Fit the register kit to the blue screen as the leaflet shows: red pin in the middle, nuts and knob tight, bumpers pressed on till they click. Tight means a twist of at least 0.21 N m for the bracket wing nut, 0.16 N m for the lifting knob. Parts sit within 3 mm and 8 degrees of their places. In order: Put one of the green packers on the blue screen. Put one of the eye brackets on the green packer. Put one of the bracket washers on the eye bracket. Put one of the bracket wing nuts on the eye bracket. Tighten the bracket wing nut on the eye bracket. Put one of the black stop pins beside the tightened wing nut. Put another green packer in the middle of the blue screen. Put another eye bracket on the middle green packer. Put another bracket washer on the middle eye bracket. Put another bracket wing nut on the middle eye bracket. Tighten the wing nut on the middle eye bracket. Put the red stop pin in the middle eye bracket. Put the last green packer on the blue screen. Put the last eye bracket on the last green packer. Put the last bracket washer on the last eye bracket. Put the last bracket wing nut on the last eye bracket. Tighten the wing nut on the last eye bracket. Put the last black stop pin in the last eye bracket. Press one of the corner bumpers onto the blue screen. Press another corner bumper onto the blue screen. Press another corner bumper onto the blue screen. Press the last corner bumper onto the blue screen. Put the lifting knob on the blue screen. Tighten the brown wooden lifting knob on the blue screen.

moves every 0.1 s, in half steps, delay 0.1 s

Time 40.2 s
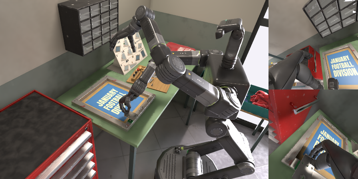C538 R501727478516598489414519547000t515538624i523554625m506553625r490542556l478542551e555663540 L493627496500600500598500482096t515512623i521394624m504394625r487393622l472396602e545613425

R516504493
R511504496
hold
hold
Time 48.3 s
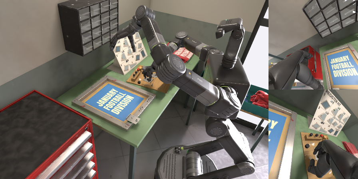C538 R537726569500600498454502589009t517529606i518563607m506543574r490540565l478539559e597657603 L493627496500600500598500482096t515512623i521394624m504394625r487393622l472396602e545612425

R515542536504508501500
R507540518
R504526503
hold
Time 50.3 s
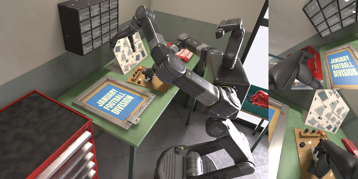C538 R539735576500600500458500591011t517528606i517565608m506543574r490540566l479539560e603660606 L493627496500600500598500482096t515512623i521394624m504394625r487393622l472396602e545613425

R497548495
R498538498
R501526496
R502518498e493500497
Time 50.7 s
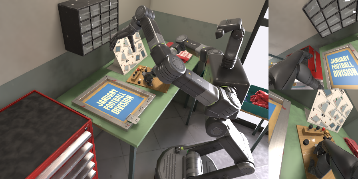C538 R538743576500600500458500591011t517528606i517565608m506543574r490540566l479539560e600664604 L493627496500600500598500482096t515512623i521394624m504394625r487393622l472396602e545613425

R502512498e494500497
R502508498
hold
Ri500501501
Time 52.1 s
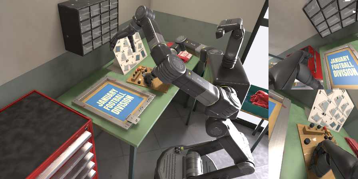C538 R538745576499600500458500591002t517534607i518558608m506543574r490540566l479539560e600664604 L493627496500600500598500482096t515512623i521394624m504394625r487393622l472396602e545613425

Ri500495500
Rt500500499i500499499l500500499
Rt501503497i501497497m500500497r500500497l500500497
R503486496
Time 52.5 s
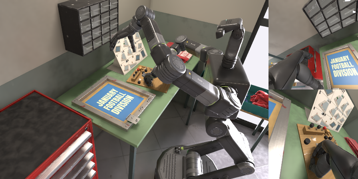C538 R538745576499600500458500591000t517535607i519555609m506543574r490540566l479539560e600664604 L493627496500600500598500482096t515512623i521394624m504394625r487393622l472396602e545613425

R501460494t501505498i501496499m500500497
R492430478500496500500m500500497r500500497l500500498
R481412450500490500500m500500497l500500498
R468424412500484500500t500504498i500495497m500500497r499500497l501500498e443472471
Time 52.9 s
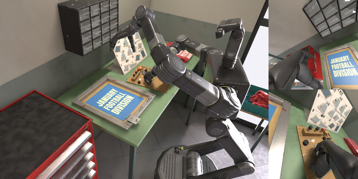C538 R538739575500600500458500591000t518535606i519556609m506543570r491540563l479539557e600662605 L493627496500600500598500482096t515512623i521394624m504394625r487393622l472396602e545613425

R456456379500478500500m500500497r499500497l501501498e412484448
R449484362500476498500e398500429
R447496355500474498500m500500497r500501498l500501498e396512415
R447498353500474500500e402512406
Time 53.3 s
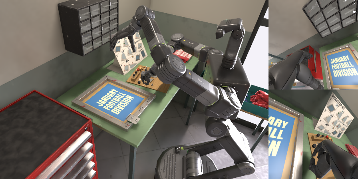C538 R530729555500600500447500585000t518535607i519555608m506544567r490540559l479540554e586659596 L493627496500600500598500482096t515512623i521394624m504394625r487393622l472396602e545613425

R447498353500474502500e411510401
R447496355500474502500m500501499r500501499l500501499e420508397
R447498353500474500500t500504498i501496498m500501500e428506390
R447498355500474500500t500503498m500501501r500501500e438508388
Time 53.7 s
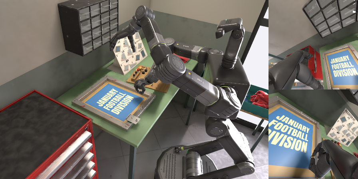C538 R520729527500600500433500574000t518535607i519555608m506544565r490541558l479541553e568661577 L493627496500600500598500482096t515512623i521394624m504394625r487393622l472396602e545612425

R447496355500474502500t500504498l500499501e449508386
R450498360498474502500e459508386
R454498371500476502500e468508390
R460498392500480502500m500500499l501500499e479506406
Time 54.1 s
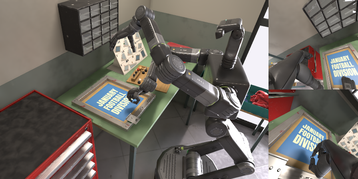C538 R509729499501600500421500562001t517534607i519555608m506545565r490542558l478541553e558662555 L493627496500600500598500482096t515512623i521394624m504394625r487393622l472396602e545612425

R468498412500484502500r500500499
R477500441498488502500
R486508465
R493512482500496502500e501520484
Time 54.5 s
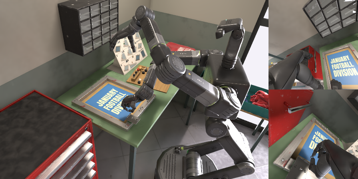C538 R502729481501600500415500552000t517534607i519555608m506545564r490542557l479541552e555663539 L493627496500600500598500482096t515512623i521394624m504394625r487393622l472396602e545612425

Rt500503499i500497498m500500501r500500501l500500501
Rm500499502r500500502l500500502
Rm500499503
Rr500500502
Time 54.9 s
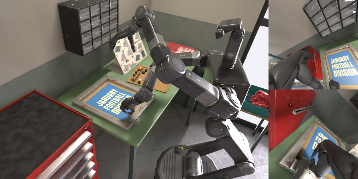C538 R501731479500600500414500551000t517534607i519555608m506544565r490542558l479541553e555666537 L493627496500600500598500482096t515512623i521394624m504394625r487393622l472396602e545612425

hold
hold
R504498503
R503500505
hold
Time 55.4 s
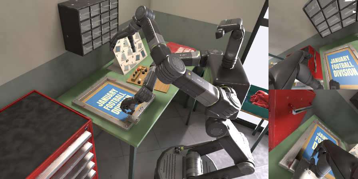C538 R501731479500600500414500551000t517534607i519555608m506544567r490542560l479541554e555666537 L493627496500600500598500482096t515512623i521394624m504394625r487393622l472396602e545612425

hold
hold
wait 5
R514498492e502514500
R527498487e504528501
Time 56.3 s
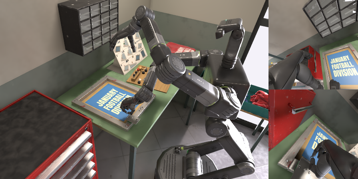C538 R502731479500600500414500551000t517534607i519555608m506544567r490542560l479541554e555666538 L493627496500600500598500482096t515512623i521394624m504394625r487393622l472396602e545612425

R534500484e506532499
R529500485e506526499
R525504487e505524495
R522508490e505524497
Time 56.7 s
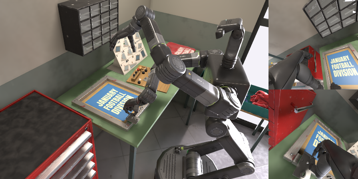C538 R507732476500600500414500551000t517534607i519555608m506544567r490542560l479541554e556671537 L493627496500600500598500482096t515512623i521394624m504394625r487393622l472396602e545612425

R516508493e505524497
R511508496e506522499
Re504516499
hold
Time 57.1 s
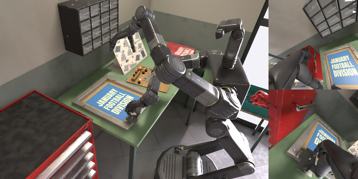C538 R510734475500600500414500551000t517534607i519555608m506544567r490542560l479541554e557675537 L493627496500600500598500482096t515512623i521394624m504394625r487393622l472396602e545613425

R502498500
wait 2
R502502500
R502504500
R502508500
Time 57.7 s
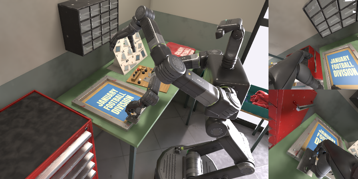C538 R510734475500600500414500551000t517534607i519555608m506544567r490542560l479541554e557676537 L493627496500600500598500482096t515512623i521394624m504394625r487393622l472396602e545613425

R502506500
hold
hold
Rt500502499i500498499
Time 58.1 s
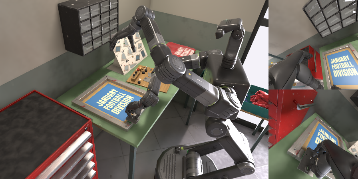C538 R510735475500600500414500551000t517534607i519555608m506544567r490542560l479541554e557677537 L493627496500600500598500482096t515512623i521394624m504394625r487393622l472396602e545613425

Rt500501500i500499500
Rt500499500i500501500
Rt500498500i500502500
Rt500497500i500503500
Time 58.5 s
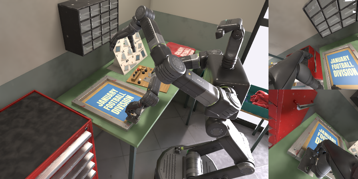C538 R510735475500600500414500551000t517534607i519555608m506544567r490542560l479541554e557677537 L493627496500600500598500482096t515512623i521394624m504394625r487393622l472396602e545613425

Rt500496500i499506500m500500501r500500501l500500501
Ri499506500
Rt500499500i499506500
Ri499504500
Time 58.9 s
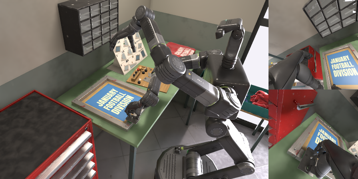C538 R510735475500600500414500551007t517530607i518561608m506544568r490542561l478541555e557677537 L493627496500600500598500482096t515512623i521394624m504394625r487393622l472396602e545613425

R502494500i499503500
R502490500
R502486500
R502482500i500499500m500500503r500500502l500500501
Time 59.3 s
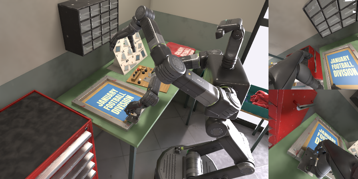C538 R510734475500600500414500551009t517531607i518565608m506544568r490542561l478541555e557677537 L493627496500600500598500482096t515512623i521394624m504394625r487393622l472396602e545613425

R502472500i500498500m500500504l501499503
R502464500t500501500m500500504l501498503
R502460502r499500502l500499503
R502462502m500500502
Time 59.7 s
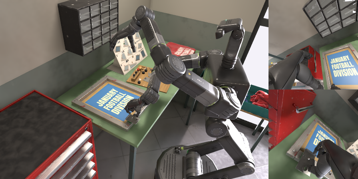C538 R510729475500600500414500551007t517531607i518563608m506543572r490542563l479539558e556675537 L493627496500600500598500482096t515512623i521394624m504394625r487393622l472396602e545613425

R502474500l500500501
Rr500499501
Rm500500501
hold
Rr500499501
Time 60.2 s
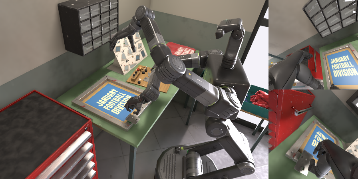C538 R510726475500600500414500551007t517532607i518563608m506543574r490541565l479539559e556673537 L493627496500600500598500482096t515512623i521394624m504394625r487393622l472396602e545613425

Rt501499501i500501502
Rt501492509i498509511
Rt501477517i497525517
Rt498464515i498534513
Rt500466507i500528505
Rt498478500i501515500
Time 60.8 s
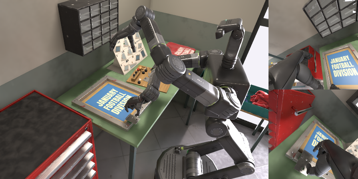C538 R510726475500600500414500551040t518510623i515588625m506543574r490540566l479539559e556673537 L493627496500600500598500482096t515512623i521394624m504394625r487393622l472396602e545613425

Rt498490499i500508499
Ri500504499
hold
hold
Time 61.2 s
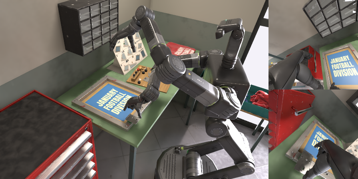C538 R510726475500600500414500551071t515488623i515605624m506543574r490540566l479539559e556673537 L493627496500600500598500482096t515512623i521394624m504394625r487393622l472396602e545613425

R510490522t500507501i500495501
R519484547t500513501i500489501e505490550
R533484580t500514501i500488500e511490582
R543490602i500492499e521492604
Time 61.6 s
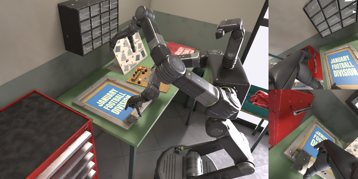C538 R511724478500600500414500551063t515493624i515598626m506543574r490540566l479539559e556672541 L493627496500600500598500482096t515512623i521394624m504394625r487393622l472396602e545612425

R550496622i500492499e534496621
R552498630500502498500t500503498i500488500e548496630
R555498635t500508499i500487500e560494630
R556500633500502498500t500512500i500487500e571492626
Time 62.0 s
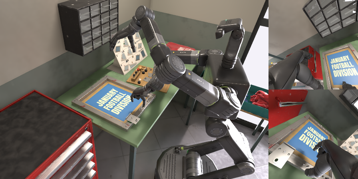C538 R520723500499600500414499551045t515504624i515585625m506543574r490540566l479539559e562671563 L493627496500600500598500482096t515512623i521394624m504394625r487393622l472396602e545612425

R556500633t500512500i500488500e584488624
R556498633t500511500i500489500e597486619
R554498633t500509500i500489500e609482611
R556498633500502500500t500509500i500496500e623478603
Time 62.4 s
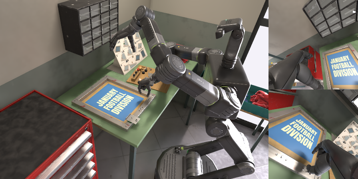C538 R530723526500600500414500552024t515517624i515569625m506543574r490540566l479539559e578669587 L493627496500600500598500482096t515512623i521394624m504394625r487393622l472396602e545613425

R554498633t500510500i500496500e633476591
R556498631t500504500i500499500e644474579
R553498626t501508498i502487497m500500499r500500499l500500499e643474560
R550498620t500501500i500499500m499500500r501500500l500500501
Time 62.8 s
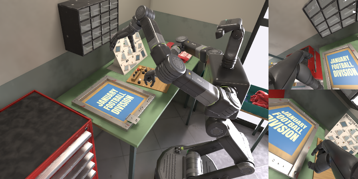C538 R540724551500600499415500552011t515528624i515563625m507543574r490540566l479539559e603665605 L493627496500600500598500482096t515512623i521394624m504394625r487393622l472396602e545613425

R542504600500502500500t500503500
R534510578m500500501r500500501
R521522551t500510498i501490497m500500499r500500499l501500499
R513528527t500501500i500501500m501500500r499500500l501500500
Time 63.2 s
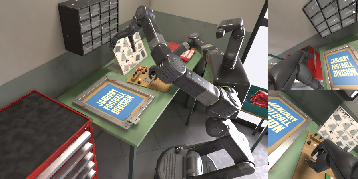C538 R548725572500600499415500553007t515531624i516561625m506543574r491540566l478539560e626661612 L493627496500600500598500482096t515512623i521394624m504394625r487393622l472396602e545613425

R506522509
Rm500500501r500500501
hold
hold
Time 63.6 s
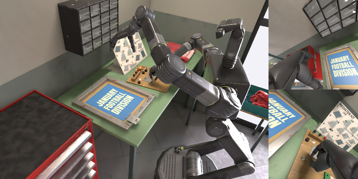C538 R550729575500600499415500553005t515532624i516561625m507543574r490540566l479539560e630661613 L493627496500600500598500482096t515512623i521394624m504394625r487393622l472396602e545613425

hold
hold
R499496496
hold
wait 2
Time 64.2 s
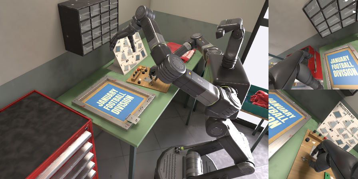C538 R550729575500600499415500553006t515532624i516562625m506543575r490540566l479539560e629661613 L493627496500600500598500482096t515512623i521394624m504394625r487393622l472396602e545613425

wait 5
R503518496502498500500
R503538496502496500500
R501546496
R500536498500498500500
R500526498
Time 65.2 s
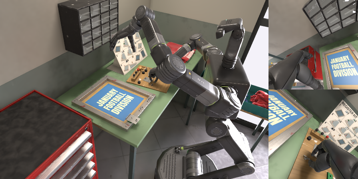C538 R550735575500600500414500552006t515532624i516562625m506543575r490540566l479539560e628663612 L493627496500600500598500482096t515512623i521394624m504394625r487393622l472396602e545613425

R502518498
R502510498
R502506498
hold
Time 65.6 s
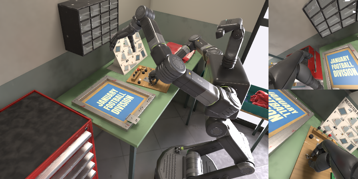C538 R550739575500600500414500551006t515532624i516562625m506543575r490540566l479539560e627664612 L493627496500600500598500482096t515512623i521394624m504394625r487393622l472396602e545613425

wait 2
Rt500502500i500499500
Rt500504500i500496500
hold
Rt500503500i500496500
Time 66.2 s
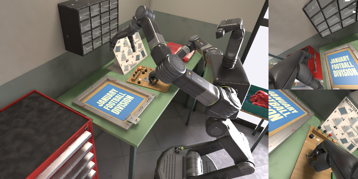C538 R550739575500600500414500551004t515533624i516561625m506543575r490540566l479539560e627664612 L493627496500600500598500482096t515512623i521394624m504394625r487393622l472396602e545613425

Rt499503500i500496500
Rt499503500i500496500
Rt500503500i501496500
Rt500503500i500496500
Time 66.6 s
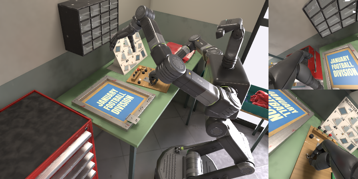C538 R550739575500600500414500551000t515537624i516556625m506543575r490540566l479539560e627664612 L493627496500600500598500482096t515512623i521394624m504394625r487393622l472396602e545613425

Rt500504500i500499500
Rt500503499i500496498m500500499r500500499l500500499
Rt501507498i501492497m500500497r500500497l500500498
Rt501507497i501491496l501500497
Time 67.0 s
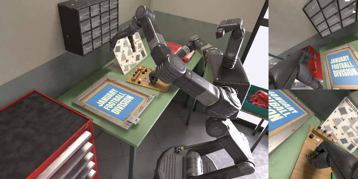C538 R550739575500600500414500551000t515539625i516554626m506543575r490540566l479539560e627664612 L493627496500600500598500482096t515512623i521394624m504394625r487393622l472396602e545613425

Rt501508497i501491497m500500497r500500497
Rm500500497r500500497l501500497
R501482496m500500497r500500497
R499456494m500500497r500500497l500500498
